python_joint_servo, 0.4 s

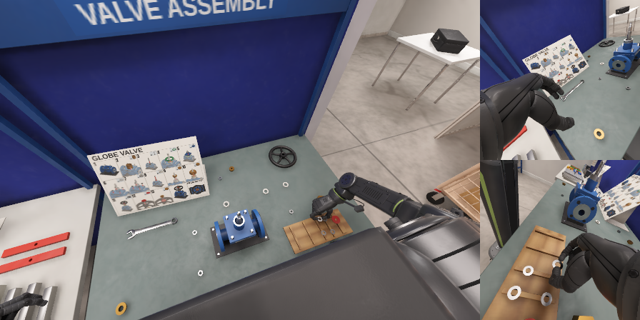R joints -3 56 -27 65 104 -71 -99, 255 -417 60, -31 3 -95, 23 97 -4, 7, tips 15 25 91, 15 51 92, 6 37 56, -8 34 50, -18 34 45. L joints -54 36 51 106 107 -71 -51, 224 443 260, 0 -40 -92, -93 34 -14, 47, tips 13 -10 104, 20 -69 105, 5 -69 105, -8 -34 55, -18 -33 50. Torso joints 941. Base. Head -18 53. Camera 121 -24 803, 57 -19 -80, -31 -95 0
right.servo_j([-0.058, 0.983, -0.472, 1.133, 1.819, -1.237, -1.723])
right.gripper.move(0.007)
right.move_thumb(0.015, 0.025, 0.091)
right.move_index(0.015, 0.051, 0.092)
right.move_middle(0.006, 0.037, 0.056)
right.move_ring(-0.008, 0.034, 0.050)
right.move_little(-0.018, 0.034, 0.045)
left.servo_j([-0.934, 0.624, 0.887, 1.855, 1.870, -1.238, -0.897])
left.gripper.move(0.047)
left.move_thumb(0.013, -0.010, 0.104)
left.move_index(0.020, -0.069, 0.105)
left.move_middle(0.005, -0.069, 0.105)
left.move_ring(-0.008, -0.034, 0.055)
left.move_little(-0.018, -0.033, 0.050)
torso.move(0.941)
base.move(0.000, 0.000, 0.000)
head.move(-0.317, 0.924)

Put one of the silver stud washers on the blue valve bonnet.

right.servo_j([-0.101, 1.098, -0.556, 1.644, 1.586, -1.182, -1.477])
right.gripper.move(0.000)
right.move_thumb(0.015, 0.030, 0.088)
right.move_index(0.016, 0.045, 0.089)
right.move_middle(0.006, 0.038, 0.053)
right.move_ring(-0.009, 0.036, 0.048)
right.move_little(-0.018, 0.034, 0.043)
left.gripper.move(0.046)
left.move_thumb(0.013, -0.009, 0.104)
left.move_middle(0.005, -0.068, 0.105)
left.move_ring(-0.008, -0.034, 0.056)
left.move_little(-0.017, -0.032, 0.050)
